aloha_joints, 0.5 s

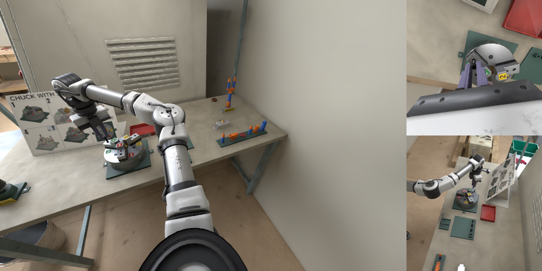R joints 0 101 -84 67 -82 100 -153, 760 348 146, 1 0 -100, 65 -76 0, 12. Torso joints 608. Base. Camera 252 -14 546, 73 -12 -67, -16 -99 0
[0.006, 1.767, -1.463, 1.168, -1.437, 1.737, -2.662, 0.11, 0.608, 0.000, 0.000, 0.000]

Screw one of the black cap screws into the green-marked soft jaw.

[0.011, 1.750, -1.473, 1.182, -1.447, 1.720, -2.656, 0.00, 0.608, 0.000, 0.000, 0.000]
